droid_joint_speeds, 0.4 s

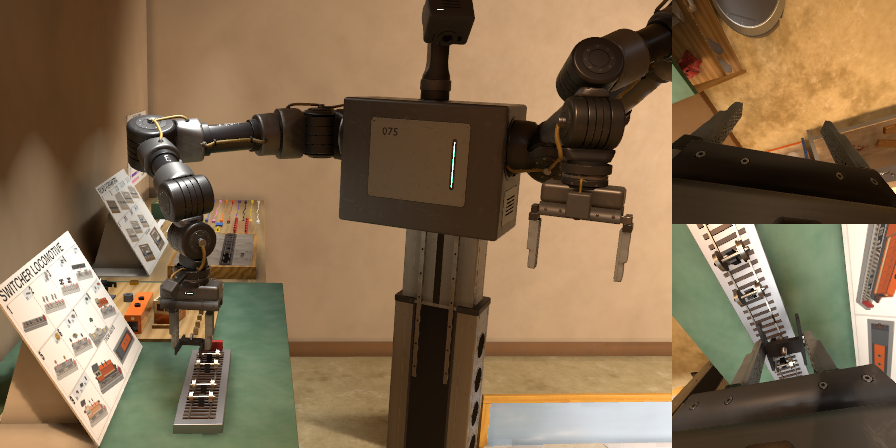R joints 87 45 -108 108 -72 -8 -53, 468 -314 91, 0 0 -100, 43 -90 0, 53. L joints -31 139 31 121 -58 28 156, 440 367 349, 0 0 -100, 0 100 0, 110. Torso joints 814. Base. Camera 1477 489 605, -88 -44 -21, -45 89 4

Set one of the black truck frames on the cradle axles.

[-0.04, -0.49, 0.03, -0.56, 0.02, 0.15, -0.28, 0.62, 0.00, 0.00, 0.00, 0.00, 0.00, 0.00, 0.00, 0.00, 0.000, 0.000, 0.000, 0.000]
